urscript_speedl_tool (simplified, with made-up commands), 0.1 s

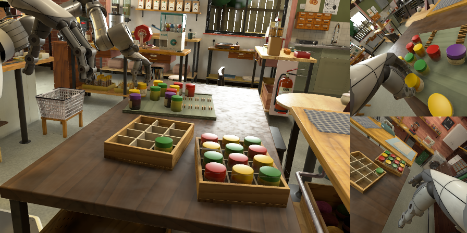R -212 111 563, 0 100 0, 98 0 -20, 104, tips 9 -10 133, 25 112 135, 6 113 135, -11 113 131. L -131 285 1284, 0 100 0, -63 0 -78, 37, tips 14 -23 134, 25 -77 136, 7 -75 135, -11 -44 67. Base. Camera 365, 2 32 95, 100 -6 0

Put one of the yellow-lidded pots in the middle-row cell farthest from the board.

right: speedl(in_tool([0.000, 0.000, 0.000, 0.00, 0.00, 0.00]), a=5)
right: rq_move(0)
right: set_thumb([0.000, 0.000, 0.000])
right: set_index([0.000, 0.000, 0.000])
right: set_middle([0.000, 0.000, 0.000])
right: set_ring([0.000, 0.000, 0.000])
left: speedl(in_tool([0.025, 0.027, -0.146, 0.00, 0.00, 0.45]), a=5)
left: rq_move(200)
left: set_thumb([0.004, -0.010, -0.002])
left: set_index([-0.008, 0.011, -0.002])
left: set_middle([0.001, 0.013, -0.007])
left: set_ring([0.000, -0.005, -0.019])
set_base([0.000, 0.000, 0.00])
